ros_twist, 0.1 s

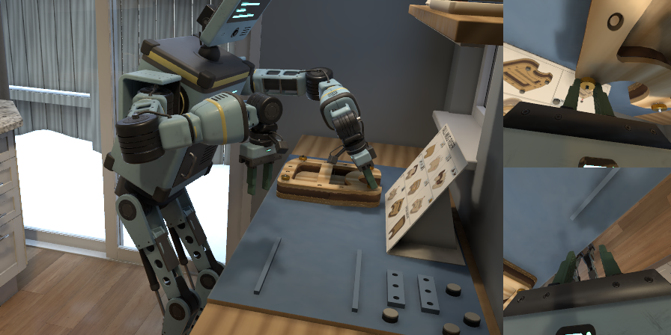R 406 -324 156, 0 0 -100, -36 -93 0, 44. L 635 62 85, 45 20 -87, -42 91 0, 25. Base. Camera 844 -1481 638, -35 88 -33, 92 39 5

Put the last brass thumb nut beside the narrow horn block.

right_twist: {linear: {x: -0.009, y: 0.075, z: -0.006}, angular: {x: 0.00, y: 0.00, z: 1.20}}
right_gripper: {position: 0.038}
left_twist: {linear: {x: 0.000, y: 0.000, z: 0.005}, angular: {x: 0.00, y: 0.00, z: 0.00}}
left_gripper: {position: 0.041}
cmd_vel: {linear: {x: 0.000, y: 0.000}, angular: {z: 0.00}}
